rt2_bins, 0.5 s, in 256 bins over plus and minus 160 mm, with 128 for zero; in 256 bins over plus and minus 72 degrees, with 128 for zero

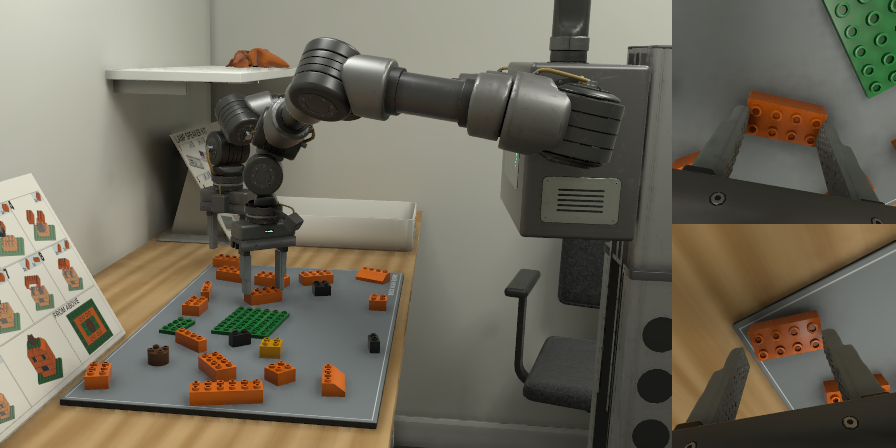R 693 -226 839, 0 0 -100, -96 27 0, 62. L 572 11 821, 0 0 -100, 80 60 0, 57. Base. Camera 292 1460 1242, 10 -97 -20, -99 -11 2

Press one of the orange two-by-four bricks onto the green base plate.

0 128 128 128 128 128 128 112 124 151 141 128 128 78 146 128 128 128
